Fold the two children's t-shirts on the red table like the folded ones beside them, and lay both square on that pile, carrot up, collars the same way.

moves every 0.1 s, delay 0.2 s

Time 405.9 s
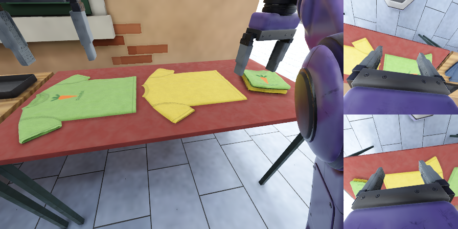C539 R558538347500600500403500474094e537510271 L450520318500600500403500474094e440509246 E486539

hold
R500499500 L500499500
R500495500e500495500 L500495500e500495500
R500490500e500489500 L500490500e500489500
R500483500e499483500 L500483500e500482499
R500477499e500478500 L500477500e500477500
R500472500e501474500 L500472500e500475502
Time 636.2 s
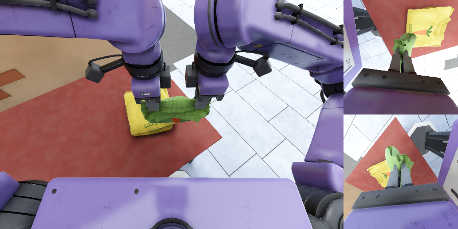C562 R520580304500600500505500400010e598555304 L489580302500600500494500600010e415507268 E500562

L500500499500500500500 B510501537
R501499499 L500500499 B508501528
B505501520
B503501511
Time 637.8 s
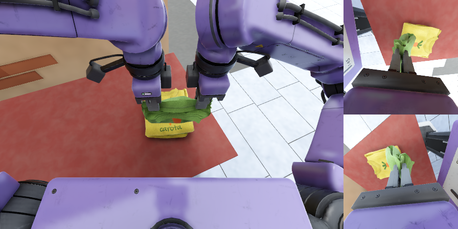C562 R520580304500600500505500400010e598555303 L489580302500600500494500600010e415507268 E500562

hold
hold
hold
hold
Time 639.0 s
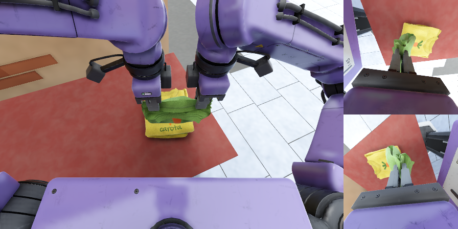C562 R520580304500600500505500400010e598555303 L489580302500600500494500600010e415507268 E500562

hold
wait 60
R499502499496499500500 L498502498496499500500
R497505497492498500500 L496505496493499499500e493509512
R495508496489497499500 L494508494489498499500e489514520
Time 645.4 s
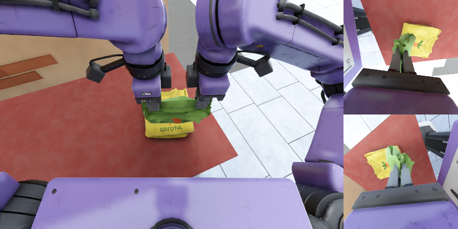C562 R520580304500600500505500400010e598555303 L489580302500600500494500600010e415507268 E500562

R494510496487497499500 L493510494487497499500
R493511496486497499500 L493512494485497499500
R494513495485497499500 L493513494485497499500
R495514495485498499500 L495513494485498499500
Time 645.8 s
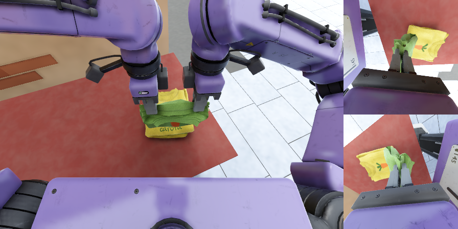C562 R519583302501599488507487401010e597557305 L488583300501599488492512599010e412511273 E500562

R496514496485498499500 L495514495485498499500
R496515497486499499500e494516505 L495515496486499499500
R496515498487499499500 L496516497487499499500
R497516499488499499500 L497515498488500499500
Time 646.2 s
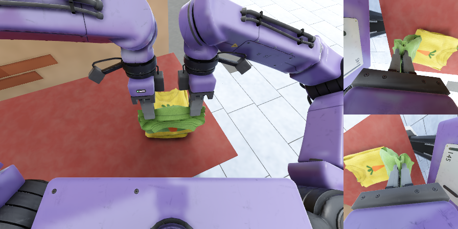C562 R517587301503596471509471405010e595560307 L486587298503596471491529595010e411514278 E500562

R498515499489499499500 L498515498489500499500e504508514
R499515499490500499500 L498515499490500499500e504507512
R499514499491500499500 L498514499492499500500e504507511
R499513499493500499500 L498513500493499500500e503508511
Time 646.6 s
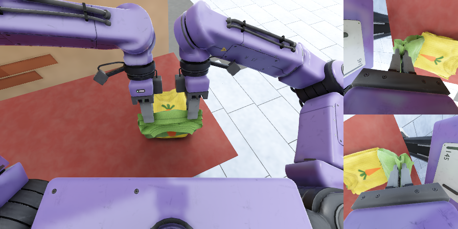C562 R516592301504591458509458410010e593565308 L485592298504591458491542590010e411518283 E500562

R499511499494500499500 L499511500494500500500
R500507500
hold
hold
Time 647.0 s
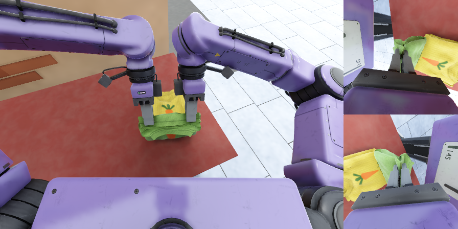C562 R515597300505587451508451413009e592569308 L484597298505587451491549587010e412521287 E500562

L500500499
R500500499
hold
hold
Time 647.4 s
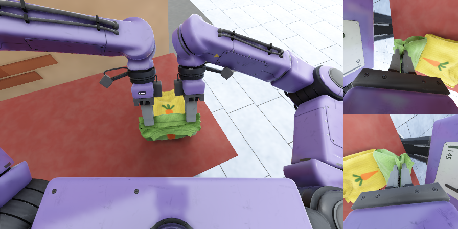C562 R515597301505587451508450414009e592569309 L484597298505587451491550586010e412521288 E500562

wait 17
R500501504499499500500 L499501504499500500500
R500503508498499500500 L498503508498500500500
R499505511 L498505511
R499506513498500500500 L498506513498500500500
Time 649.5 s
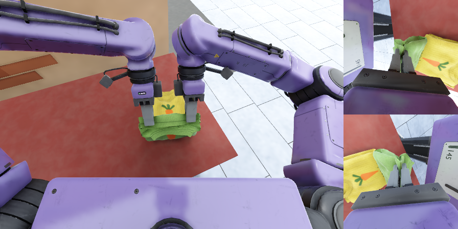C562 R515597301505587451508450414009e592569309 L484597298505587451491550586010e412521288 E500562

R498507514498500500500 L499507514498500500500
R499508515497500500500 L498508515497500500500
R499509516497500500500 L498509517497499500500
R499510518497500500500 L498511518497499500500
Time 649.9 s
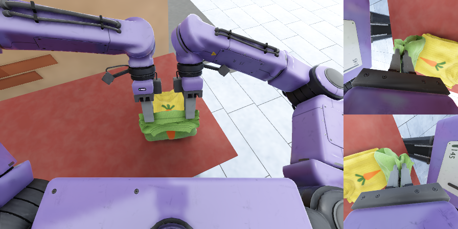C562 R515599305505586449509449415009e591570309 L484599302505586449492551585010e413523290 E500562

R498512519497500500500 L498512519497500499500
R498513520496499499500 L498513520496500499500
R498515521495499499500e489498504 L498515521495500500500
R498517522495500499500e489495504 L498517522495500500500
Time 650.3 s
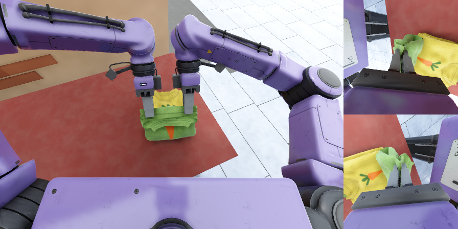C562 R514603311505584446508446416009e589571310 L483603308505584446492554584010e415526294 E500562

R498519523495500500500 L498519522495500500500
R499521523495500500500 L498520523494500499500
R498521523494500500500e483500505 L498521522494500499500
R498521523494500499500 L497522523494499500500
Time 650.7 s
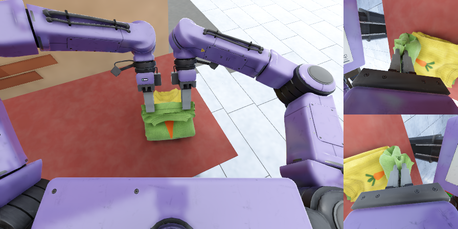C562 R514608318506581442508441420009e585570311 L482608315506581442492559581010e418531299 E500562

R498521522494500499500 L497521522494500500500
R498520521494500499500e477498505 L497520522494500500500
R498519521494500500500e477496504 L498519521494500499500
R499517521495500500500e475495504 L499518520494500499500
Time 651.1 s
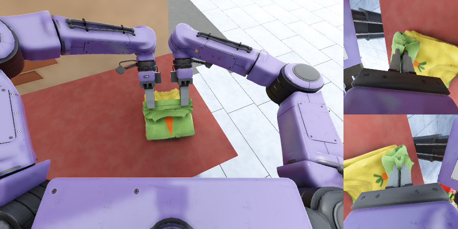C562 R513615326506577436508436424009e578571313 L482615323506577436492564576010e423538305 E500562

R498516520495500500500e474497504 L498517519495500500500
R498516518495500499500e472498503 L498516518495500500500
R498515517495500499500e469499501 L498515517495500500500
R499515516496499499500e468501500 L499515516495500500500
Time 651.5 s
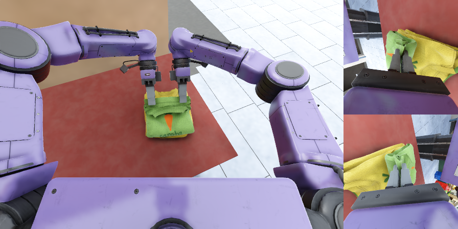C562 R512622333506572431507430429009e567570314 L481622330507572431493570572010e429548310 E500562

R499513515496499500500e467503499 L499514515496500500500
R499513514496499500500e465506497 L499513514496500500500
R499511513496500499500e463510495 L499511512496500499500
R499510511497500499500e465513494 L498510511
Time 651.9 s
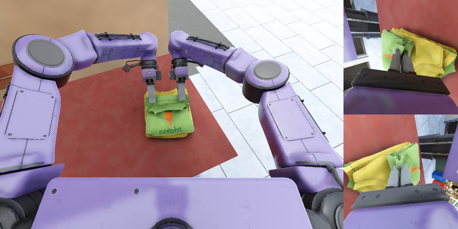C562 R512626338507569428507427432009e559570314 L481626335507569428493573568010e433554312 E500562

R499506508 L499507507497500500500
hold
hold
R501500499499500500500 L500500500500500500500
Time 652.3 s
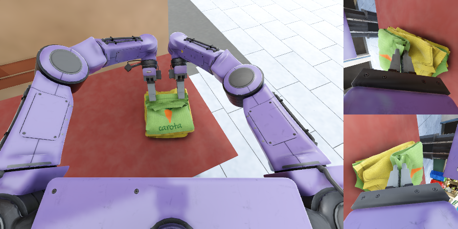C562 R511629342508566425507425435009e548573313 L480629339508566425494575566010e438561313 E500562

hold
hold
hold
hold
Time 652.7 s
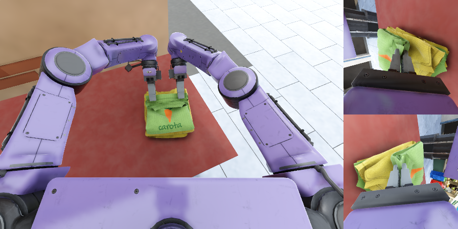C562 R511630343508566425507425435009e546574312 L480630340507566425494575565010e438562314 E500562

L500499499
hold
R501500498
hold
hold
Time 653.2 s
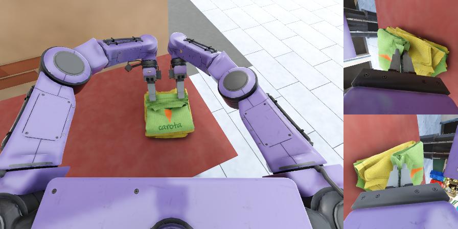C562 R511630343508566425507424435009e546574312 L480630340507566425494575565010e438561313 E500562

R501500499
hold
R501500499499500500500
hold
hold
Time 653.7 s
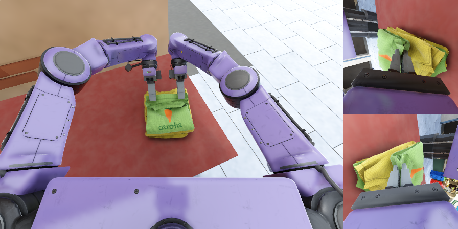C562 R511630343507566425507424435009e547574313 L480630340508566425494575565010e438561313 E500562

hold
R500500499
hold
hold
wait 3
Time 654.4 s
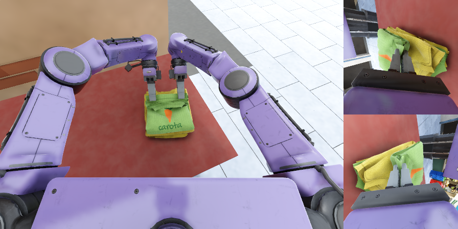C562 R511630343507565425507424435009e547574312 L480630340508566425494575565010e438561313 E500562

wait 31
R501495502504501500540 L499496503503501501540
R500492505509501500540e519479505 L499492505508501501540
R501490506513501501540e528471505 L499490505512500501540
R500492503515500502531e530468503 L500491502515500501530
R500495500517500502500 L500495500517500502500
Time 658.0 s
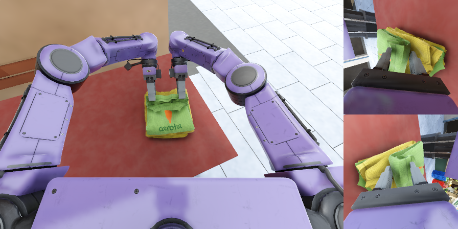C562 R511629343507569428506428431064e550572313 L480629341506569428494572569050e438560313 E500562

R500496499518500502500 L500496499518500502500
R500497498520500502500 L500497498519500502500
R500497498520500502500 L500497497520500501500
R500498497520500502500 L501497497520500501500e481472486
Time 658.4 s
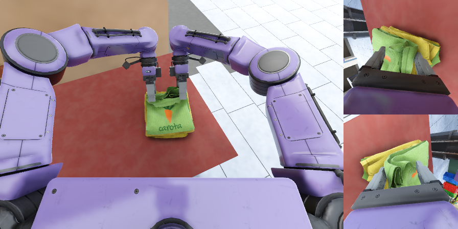C562 R512627344505582443507442419080e560561314 L480627341505582443492557582080e432550311 E500562

R499498497520500502500 L500498497519500501500
R500499497519500502500e528484492 L501499497519500502500
R500499497518500502500 L501500496518500502500
R501500496517500502500 L501500496518500502500
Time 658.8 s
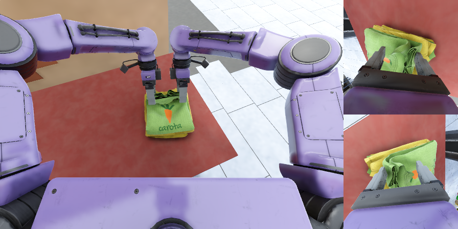C562 R512626343504593463508463407080e571553312 L480626340503593463491537592080e426540306 E500562

R500500496517500502500 L501500496517500501500
R500500495517500502500 L500500496517500501500
R500501495517500502500 L500500496517500501500
R501502495516500501500 L501501496516500501500e499482487
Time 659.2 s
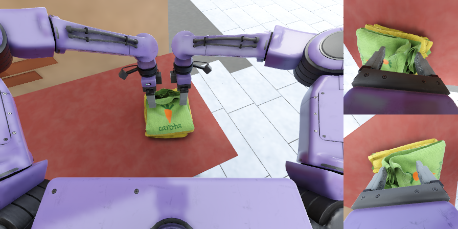C562 R512626342501599483509483402080e579548309 L480626339501599483491517598080e423532301 E500562

R501502496515500501500 L501501495515500501500e501483488
R501501497511500501500 L501501496511500501500
hold
hold
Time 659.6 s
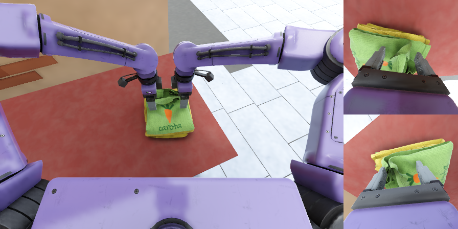C562 R512627340500600502509502400080e583544307 L480627337500600501491499600080e423526297 E500562

hold
hold
L500500500
hold
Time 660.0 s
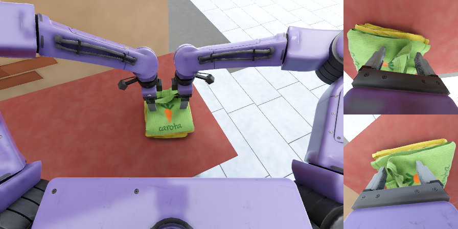C562 R512627340499600505509505401080e585543306 L480627337500600505491495599080e423524295 E500562

R500500501
hold
hold
hold
hold
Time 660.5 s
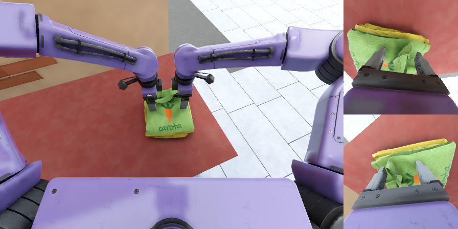C562 R512627340499600505509505401080e584543306 L480627337500600505491495599080e423524296 E500562

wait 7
R499501500503500500500e501501500 L502501501503500500500
R498503501506500500500e501501500 L503503503506500501500
R498504502508499500500 L504504504508500501500
R499504503508499501500 L503504504509500501500
R500503505508500501500 L502503505508500500500
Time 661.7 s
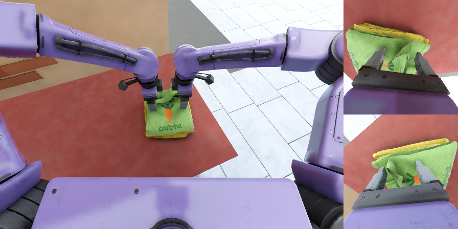C562 R512627340499600508509508401080e585543306 L481627337499600507490493599080e424524295 E500562

R500503506507500501500 L500503506507500500500
R500502509507500500500 L499502510506500501500
R499502512506500500500 L499502512506500501500
R498502515506500500500 L499502516506500501500
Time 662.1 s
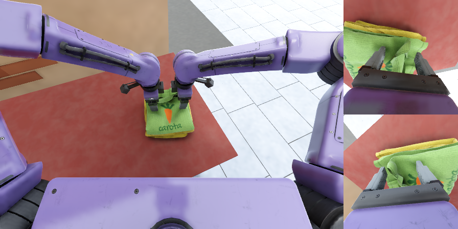C562 R511628342498599517509517402080e585542305 L482628339498599517491483598080e428522294 E500562

R498502518505500501500 L499502518505500500500
R498502519504500501500 L498502519504500500500
R498502519e497508504 L498502519503500500500
R498503519 L498502519
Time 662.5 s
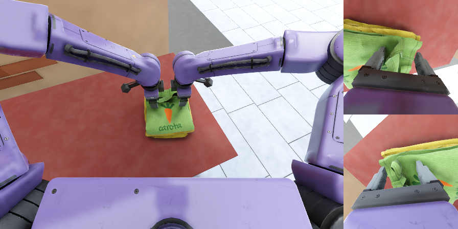C562 R511629346498597523509523403080e584543306 L481629344497597523491477597080e430521294 E500562

R498503518 L498502519
R498502519501500500500 L498503519
R498502519 L498503519e497511509
R498502519 L498502519e497512509
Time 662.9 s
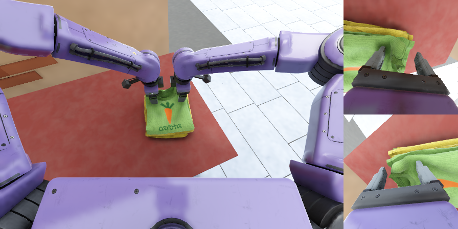C562 R510630353498597525509525404080e583545307 L481630350497597526491474596080e431523296 E500562

R498502519 L498502519
R499502519 L499502519
R499502518 L498502518
R499502518 L499502517
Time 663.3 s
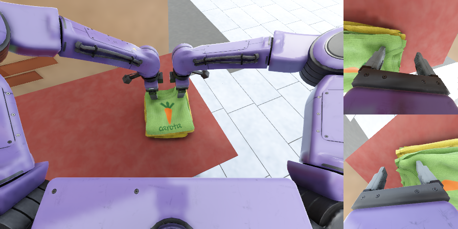C562 R510631359498597526509526404080e580547309 L480631357497597525491474596080e430527299 E500562

R498502517 L498502517
R498502517e494509504 L498502517
R498502517e495511504 L498502517
R499502517 L499502517
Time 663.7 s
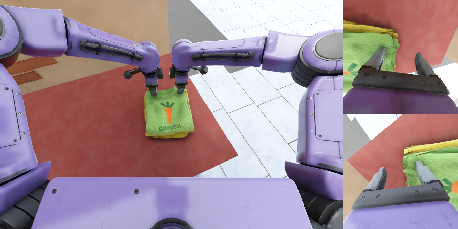C562 R509632366498597526509526404080e577550310 L479631363497597525491474596080e430531302 E500562

R499502516 L499502515
R499501511 L499501511
hold
hold
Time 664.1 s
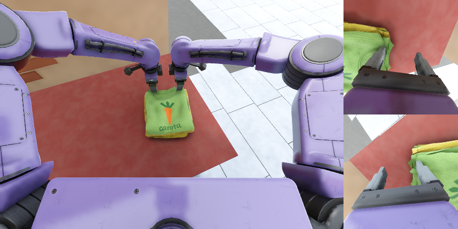C562 R509632372498597526509526404080e575553311 L479632369497597525491474596080e431534304 E500562

hold
hold
hold
R500496501499500500514 L499496502500500500514
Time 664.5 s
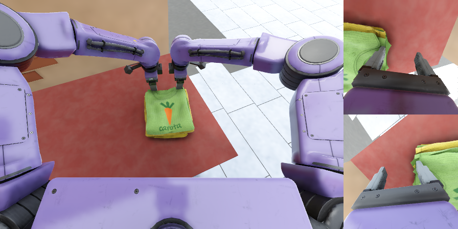C562 R509632372498597526509526404080e575553312 L479632370497597526491474596080e431534304 E500562

R500491502 L499491503499500500500
R500486503499500500500 L498486504
R501483503499500500500 L498484502498500500500
R502482503498500500500 L498482501
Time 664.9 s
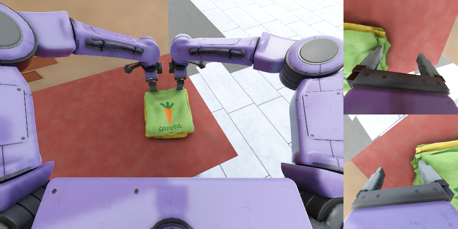C562 R509631373498597525509525404094e574553311 L478631370497597525491474596094e431534304 E500562

R503480502498500500500 L498481500498500500500
R505480501497500500500 L497479499497500500500
R507479499496500499500 L496479497496500499500e490497496
R510478495494500499500 L493478492495500499500e486495494
